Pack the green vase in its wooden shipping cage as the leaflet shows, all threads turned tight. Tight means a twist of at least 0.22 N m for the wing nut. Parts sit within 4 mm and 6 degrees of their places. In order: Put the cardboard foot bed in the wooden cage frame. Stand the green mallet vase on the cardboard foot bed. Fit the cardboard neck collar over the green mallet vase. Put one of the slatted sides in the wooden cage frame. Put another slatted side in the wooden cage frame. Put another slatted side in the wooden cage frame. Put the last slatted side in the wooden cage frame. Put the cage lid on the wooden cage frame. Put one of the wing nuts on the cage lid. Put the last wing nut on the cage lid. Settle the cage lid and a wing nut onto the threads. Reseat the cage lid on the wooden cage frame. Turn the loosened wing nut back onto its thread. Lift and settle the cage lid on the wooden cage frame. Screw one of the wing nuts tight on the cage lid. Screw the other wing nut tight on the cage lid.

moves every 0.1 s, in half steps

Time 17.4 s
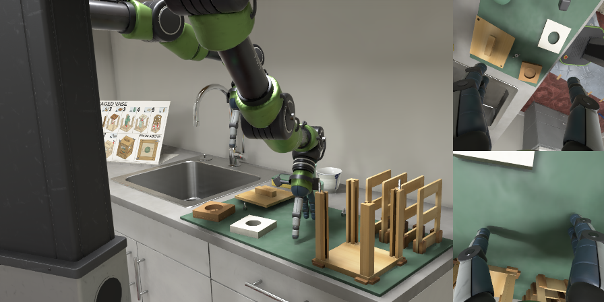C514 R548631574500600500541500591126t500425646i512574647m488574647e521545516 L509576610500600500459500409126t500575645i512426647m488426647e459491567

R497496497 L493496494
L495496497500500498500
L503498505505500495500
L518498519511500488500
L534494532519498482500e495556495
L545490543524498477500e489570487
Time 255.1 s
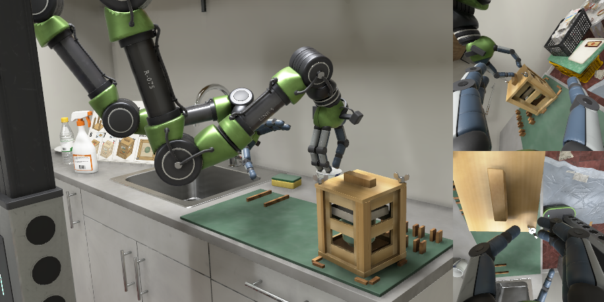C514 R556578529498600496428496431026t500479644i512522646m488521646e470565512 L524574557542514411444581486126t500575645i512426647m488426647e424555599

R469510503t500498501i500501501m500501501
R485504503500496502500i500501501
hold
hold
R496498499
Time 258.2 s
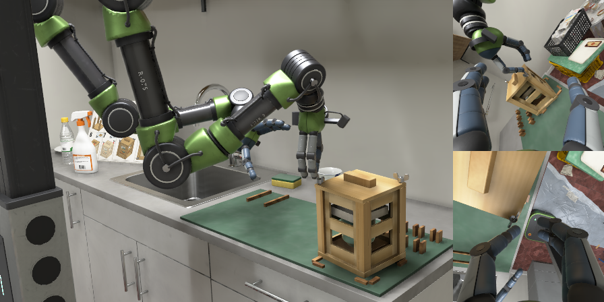C514 R546580527498600494463494407028t500478645i512522647m488522647e466566511 L524574557542514411444581486126t500575645i512426647m488426647e424555599

R500522502500444500500
R500522500500468500500
R500522500
R499514504500502500500
R502508511500514500500
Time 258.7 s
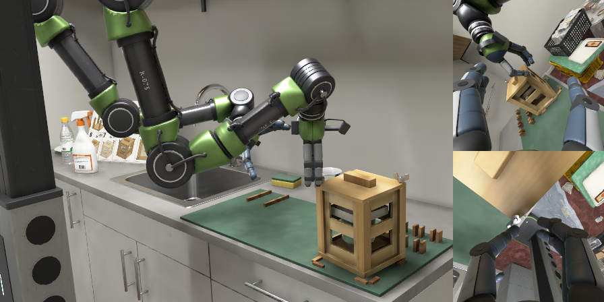C514 R547585527499600494488494401028t500477646i512522647m488522647e467566511 L524574557542514411444581486126t500575645i512426647m488426647e424555599

R503500515500526500500
R507500516500534500500
R509498514500540500500
R510498510500540500500
R507498506500530498500t500498500
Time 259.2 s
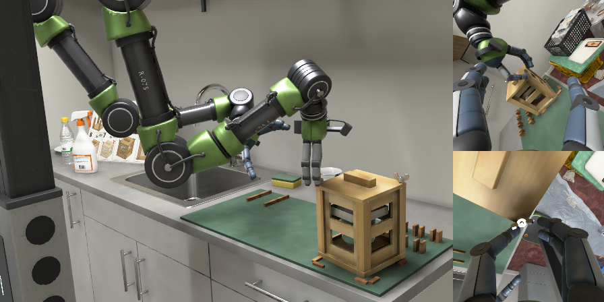C514 R549585530497600494465494407027t500478645i512522647m488522647e467566512 L524574557542514411444581486126t500575645i512426647m488426647e424555599

hold
R500498500500506498500
Rt500498500
hold
hold
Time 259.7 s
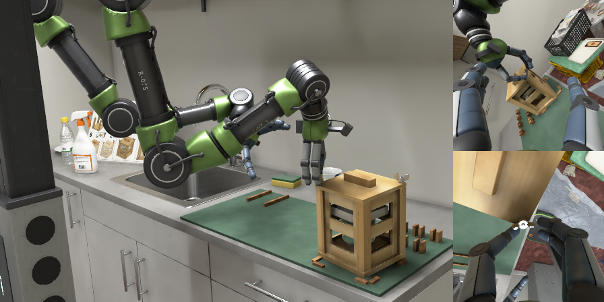C514 R549585530497600495458494409028t500477645i512522647m488522647e466566512 L523574557542514411444581486126t500575645i512426647m488426647e424555599

R502498500500514500500
R506498499500528500500
R509498498500538500500
R508498494500540500500t500499501
R506498491500540500500
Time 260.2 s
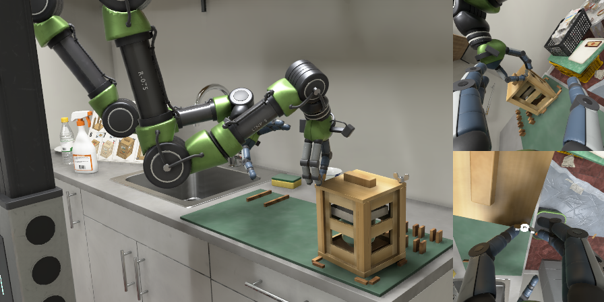C514 R551585530496600495443494418029t500476645i512522647m488522647e466566512 L524574557542514411444581486126t500575645i512426647m488426647e424555599

R505498489500538500500
R502498492500528498500
Rt500501500
R498498498
R497498497498500500500t500502499
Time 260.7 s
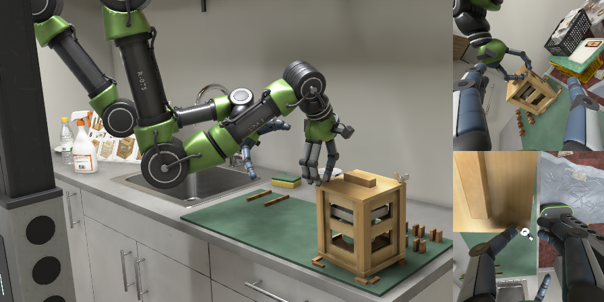C514 R552585529496600497429495430030t500475646i512522647m488522647e464566512 L524574557542514411444581486126t500575645i512426647m488426647e424555599

hold
Rt500502499
Rt500503499
R497498495500512500500
R496498491500524500500
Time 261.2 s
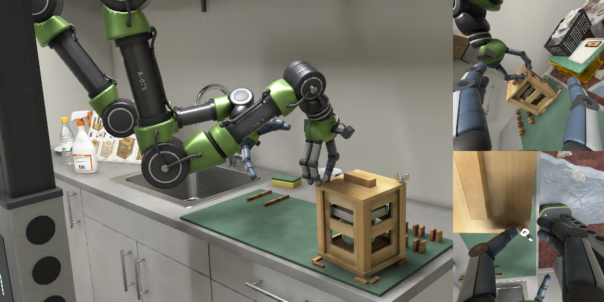C514 R552585529495600496428494431030t500476646i512522647m488522647e464566512 L524574557542514411444581486126t500575645i512426647m488426647e424555599

R493498486500536500500
R491498486500540500500t500503500
R487498487500542500500
R484498488500540500500
R486498491500530498500t500504499
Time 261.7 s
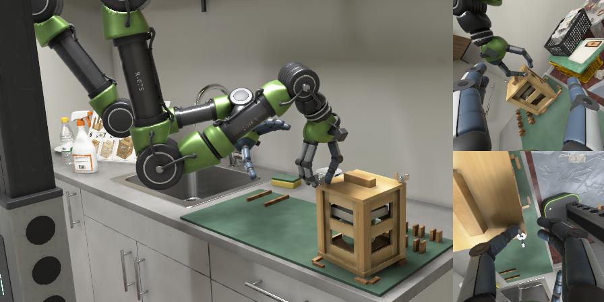C514 R551585526494600498412494454029t500476646i512522647m488522647e461567512 L524574557542514411444581486126t500575645i512426647m488426647e424555599

hold
hold
Rt500503499
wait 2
R494496501t500502499
R494494501500498500500
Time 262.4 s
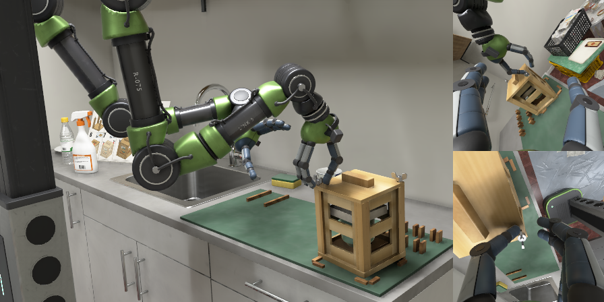C514 R550585525495600498409494460028t500478645i512522647m488522647e459567512 L524574557542514411444581486126t500575645i512426647m488426647e424555599

R492486500
R494476501
R496466499
R498462500t500499500i500502500m500502500
R508460500500496500500t500493500i500507500m500507500
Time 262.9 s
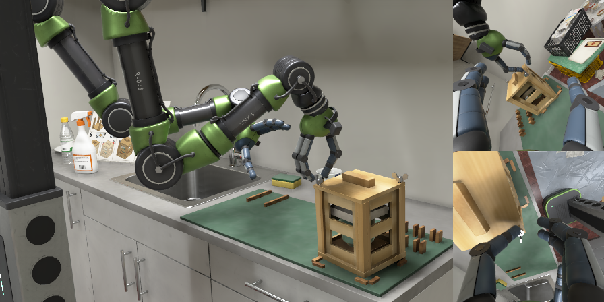C514 R549580525495600498409494459027t500478645i512522647m488522647e462567512 L524574557542514411444581486126t500575645i512426647m488426647e424555599

R524458501500494500500t500492501
R551468501503488497500
R573484503505484495500
R587500504505480495500t500498500
R592510503505480495500t500499500
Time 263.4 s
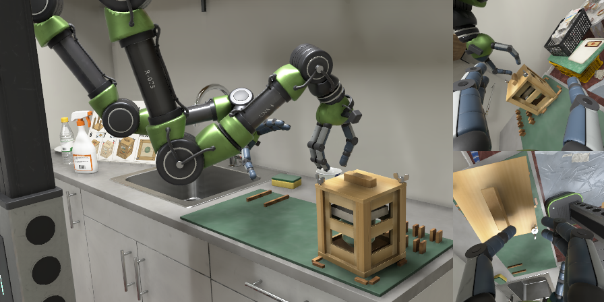C514 R561575526497600500413497451041t500471646i512529647m488529647e474564512 L524574557542514411444581486126t500575645i512426647m488426647e424555599

R575512503505484495500
R555510502503488495500
R529504500
hold
hold
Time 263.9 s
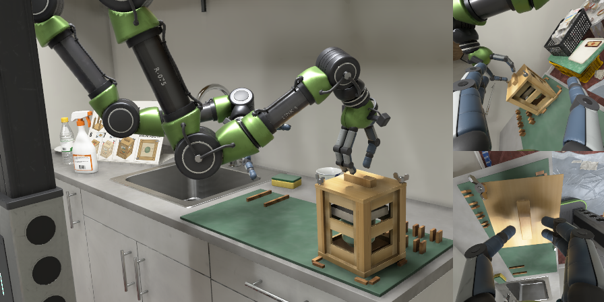C514 R573577526499600502417500444042t500470646i512529647m488529647e482562512 L524574557542514411444581486126t500575645i512426647m488426647e424555599

hold
hold
R500508500
R504520501502500502500
R504532501501500504500
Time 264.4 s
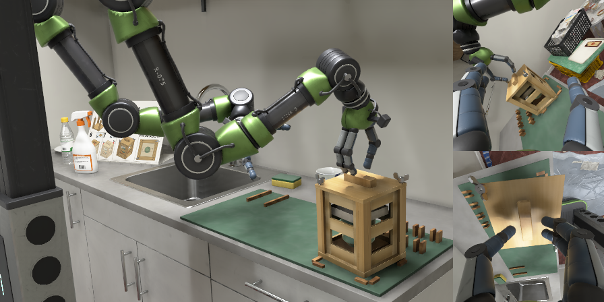C514 R573579526499600502417500444042t500470646i512529647m488529647e482562512 L524574557542514411444581486126t500575645i512426647m488426647e424555599

R504536501t500504500i500495500m500495500
R502530500t500512500i500487500m500487500
R498520500t500512500
Rt500512500i500487500m500487500
R496502501t500504499i500496499m500496499
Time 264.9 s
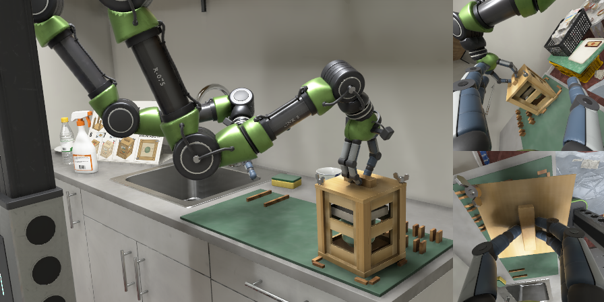C514 R574585526497600502417499444020t500481646i512517647m488517647e481562512 L524574557542514411444581486126t500575645i512426647m488426647e424555599

Rt500513495i500491496m500490496
Rt500523488i500483492m500483492
Rt500527485i500479490m500479490
Rm500479490
Rt500526486i500478490m500477490
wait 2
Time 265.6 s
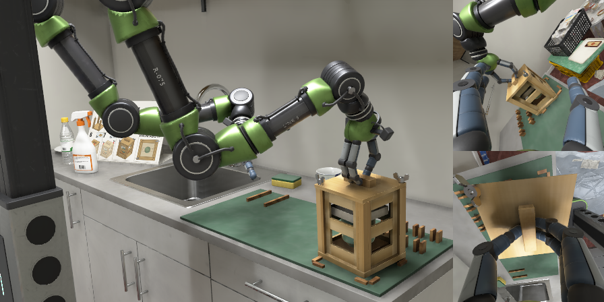C514 R574585526497600502417499444016t500484644i512516646m488516646e481562512 L524574557542514411444581486126t500575645i512426647m488426647e424555599

hold
R498496500
R498494500
R496490499
R496490499
R496488501
R498488502
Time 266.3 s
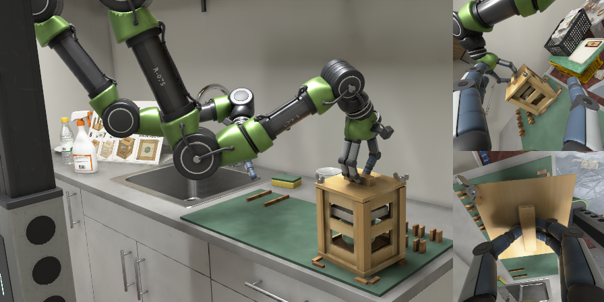C514 R574584526497600502417498444016t500483644i512516646m488516646e482562512 L524574557542514411444581486126t500575645i512426647m488426647e424555599

R498486502
R496484499
R496480499
R496480499
R496482501
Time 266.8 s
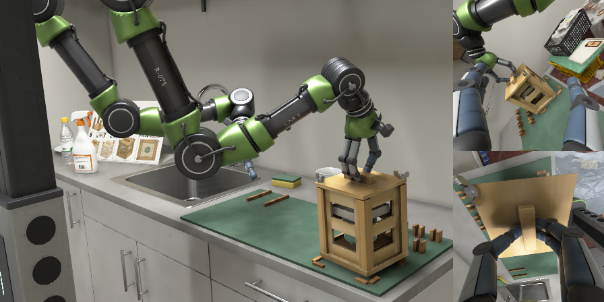C514 R574583526497600502417498444016t500484644i512516646m488516646e482562512 L524574557542514411444581486126t500575645i512426647m488426647e424555599

hold
R496480501
hold
hold
hold
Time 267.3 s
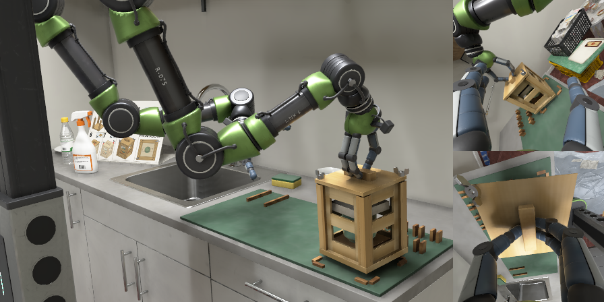C514 R574581526497600502417498444016t500484644i512516646m488516646e483562512 L524574557542514411444581486126t500575645i512426647m488426647e424555599

hold
hold
R496492499500498500500
hold
R497492497500496500500
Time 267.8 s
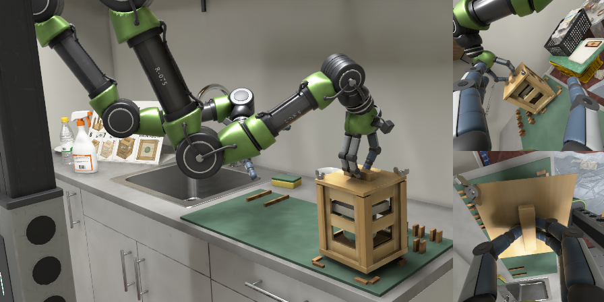C514 R574581526497600502418498443016t500484644i512516646m488516646e483562512 L524574557542514411444581486126t500575645i512426647m488426647e424555599

R495492497498494502500
R493490496498492502500
R493490496498492502500
R493492494498492502500
R493494494498492502500
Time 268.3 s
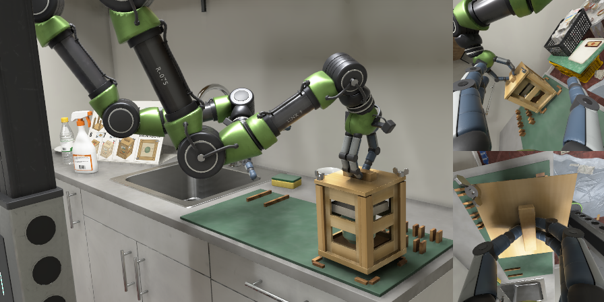C514 R574581525495600500421496439016t500484644i512516646m488516646e484561512 L524574557542514411444581486126t500575645i512426647m488426647e424555599

R495496495498492502500
R493496494499492504500
R493496494499492504500t500525488i500477490m500476489
R493494496498492502500
R495494497498494502500
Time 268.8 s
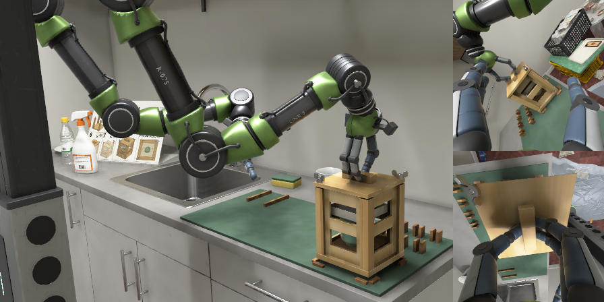C514 R573582524493600498425493435016t500483644i512516646m488516646e485561512 L524574557542514411444581486126t500575645i512426647m488426647e424555599

hold
hold
hold
hold
hold
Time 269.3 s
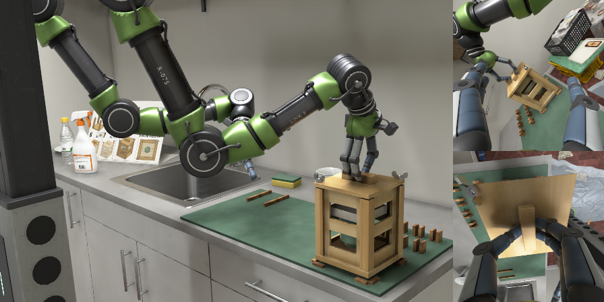C514 R573582524493600497426493434016t500483645i512516646m488516646e485561512 L524574557542514411444581486126t500575645i512426647m488426647e424555599

hold
hold
R496492501
hold
R496494501498498500500
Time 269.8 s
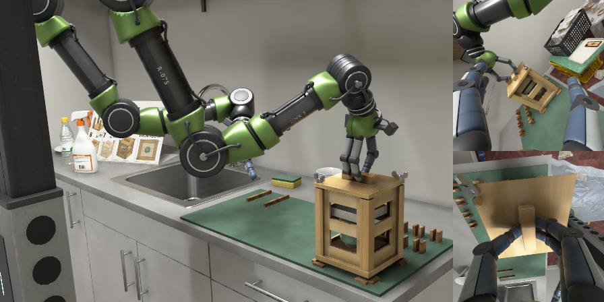C514 R573583524493600497426493434016t500483645i512516646m488516646e485561512 L524574557542514411444581486126t500575645i512426647m488426647e424555599

R496494501
R494496501
R494496501
R496498499
R496496499
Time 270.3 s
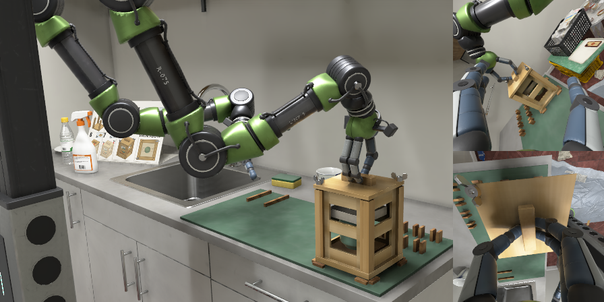C514 R573583524493600496426492433016t500483645i512516646m488516646e484561512 L524574557542514411444581486126t500575645i512426647m488426647e424555599

R496498499
R496498501
R496498501
R496498501
R496498501
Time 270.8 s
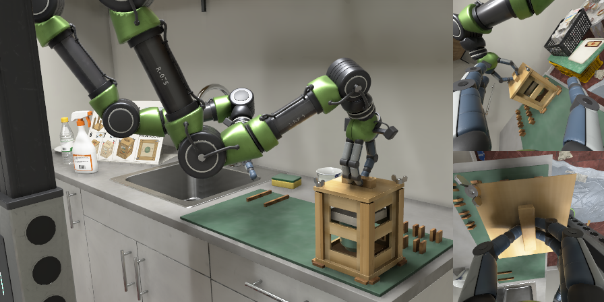C514 R573585524493600496426492433016t500483645i512516646m488516646e484561512 L524574557542514411444581486126t500575645i512426647m488426647e424555599

R496498501
R496498501
hold
R496498501
hold
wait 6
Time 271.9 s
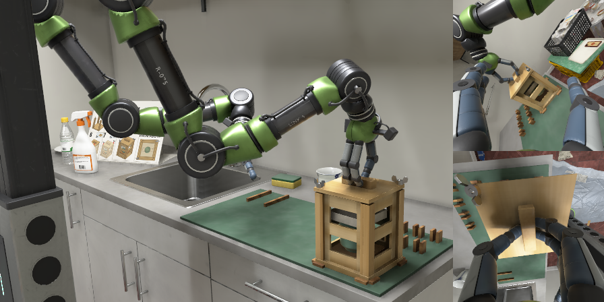C514 R573585524493600496426492433016t500483644i512516646m488516646e484561512 L524574557542514411444581486126t500575645i512426647m488426647e424555599

R496498501
hold
hold
R496498501
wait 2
R496502501t500513495i500488496m500488495
R496500501t500499500i500499500m500499500
Rt500499500i500501500m500501500
Rt500498500i500503500m500503500
Rt500497500i500504500m500504500
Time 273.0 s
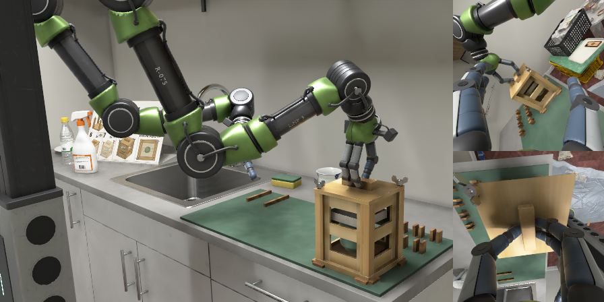C514 R573586524493600496426492433021t500480645i512518647m488518647e484561512 L524574557542514411444581486126t500575645i512426647m488426647e424555599

Rt500492500i500509500m500509500
Rt500490500i500509500m500509500
Rt500493501
R496496499
R496484499
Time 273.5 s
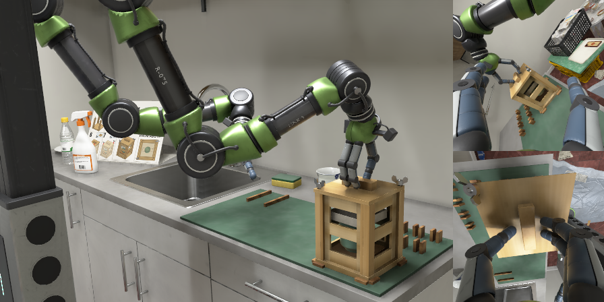C514 R573586524493600496426492433039t500471646i512527647m488527647e484561512 L524574557542514411444581486126t500575645i512426647m488426647e424555599

R496468499t500503500i500496500m500496500
R496446499497494495500t500506500i500495500m500495500
R494430501494486492500t500503500i500498500m500498500
R489430502485472484500t500508498i500495499m500495499
R485440503477458476500t500502500i500498500m500498500
